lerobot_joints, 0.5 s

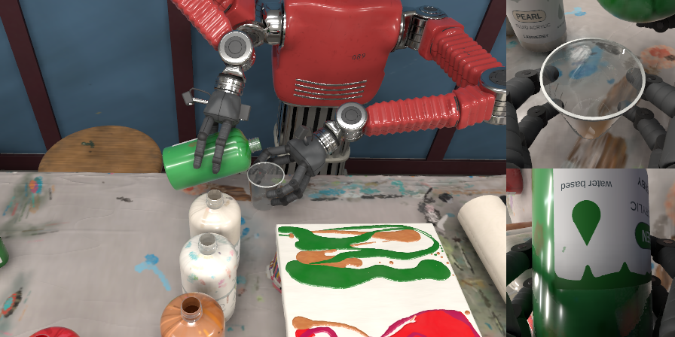R joints -3 135 22 131 -109 55 90, 567 -331 123, 65 -22 -73, -72 13 -68, 82, tips 19 -48 146, 18 50 146, -18 42 146, -18 -40 146. L joints 109 13 -102 107 -151 32 -19, 558 -214 54, 43 -80 -42, -88 -47 -1, 62, tips 18 40 146, 18 -38 147, -18 -35 147, -18 37 146. Torso joints 202. Camera 1253 -296 752, -73 6 -68, 3 100 5
{"right_j1.pos": -3.5, "right_j2.pos": 135.1, "right_j3.pos": 21.8, "right_j4.pos": 131.1, "right_j5.pos": -108.6, "right_j6.pos": 54.6, "right_j7.pos": 89.7, "right_grip.pos": 65, "right_thumb_x.pos": 18.6, "right_thumb_y.pos": -48.3, "right_thumb_z.pos": 146.4, "right_index_x.pos": 18.4, "right_index_y.pos": 49.7, "right_index_z.pos": 146.4, "right_middle_x.pos": -18.4, "right_middle_y.pos": 41.8, "right_middle_z.pos": 146.0, "right_ring_x.pos": -18.4, "right_ring_y.pos": -40.4, "right_ring_z.pos": 146.0, "left_j1.pos": 109.5, "left_j2.pos": 13.4, "left_j3.pos": -102.2, "left_j4.pos": 106.6, "left_j5.pos": -151.3, "left_j6.pos": 32.2, "left_j7.pos": -18.6, "left_grip.pos": 49, "left_thumb_x.pos": 18.4, "left_thumb_y.pos": 40.3, "left_thumb_z.pos": 146.5, "left_index_x.pos": 18.4, "left_index_y.pos": -37.6, "left_index_z.pos": 146.5, "left_middle_x.pos": -18.4, "left_middle_y.pos": -35.3, "left_middle_z.pos": 146.5, "left_ring_x.pos": -18.4, "left_ring_y.pos": 36.6, "left_ring_z.pos": 146.5, "t1.pos": 201.7}

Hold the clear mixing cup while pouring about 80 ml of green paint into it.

{"right_j1.pos": -11.1, "right_j2.pos": 139.9, "right_j3.pos": 30.8, "right_j4.pos": 130.4, "right_j5.pos": -110.5, "right_j6.pos": 70.5, "right_j7.pos": 91.3, "right_grip.pos": 53, "right_thumb_x.pos": 18.0, "right_thumb_y.pos": -9.7, "right_thumb_z.pos": 138.4, "right_index_x.pos": 18.4, "right_index_y.pos": -3.6, "right_index_z.pos": 131.4, "right_middle_x.pos": -18.4, "right_middle_y.pos": -6.3, "right_middle_z.pos": 130.1, "right_ring_x.pos": -18.4, "right_ring_y.pos": 6.1, "right_ring_z.pos": 130.0, "left_j1.pos": 109.5, "left_j2.pos": 13.4, "left_j3.pos": -102.2, "left_j4.pos": 106.7, "left_j5.pos": -151.3, "left_j6.pos": 32.3, "left_j7.pos": -18.6, "left_grip.pos": 38, "left_thumb_x.pos": 18.4, "left_thumb_y.pos": 36.1, "left_thumb_z.pos": 146.2, "left_index_x.pos": 18.4, "left_index_y.pos": -30.0, "left_index_z.pos": 145.7, "left_middle_x.pos": -18.4, "left_middle_y.pos": -28.4, "left_middle_z.pos": 145.7, "left_ring_x.pos": -18.4, "left_ring_y.pos": 29.3, "left_ring_z.pos": 145.7, "t1.pos": 201.7}
